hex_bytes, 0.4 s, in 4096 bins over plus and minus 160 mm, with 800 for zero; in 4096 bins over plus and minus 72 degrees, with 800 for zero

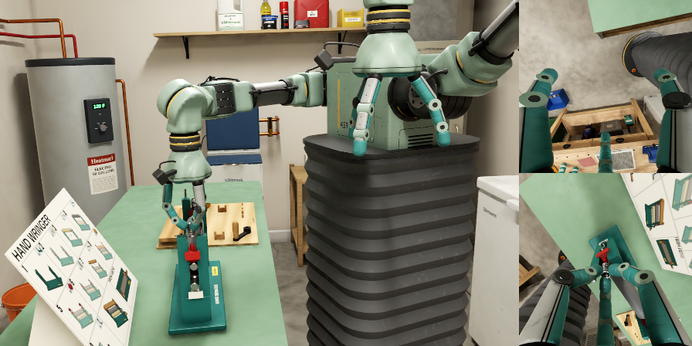R -148 307 916, 0 100 0, -60 0 80, 11, tips 0 -13 146, 12 6 146, -12 7 146. L 182 113 700, 0 100 0, -37 0 93, 142, tips 0 82 147, 71 -41 147, -71 -41 147. Base. Camera 539, -1 22 97, 100 3 0

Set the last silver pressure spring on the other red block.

7FC805871800800800FFF800800800800800800800800800800800800800800800000800800800800800800800800800800800800
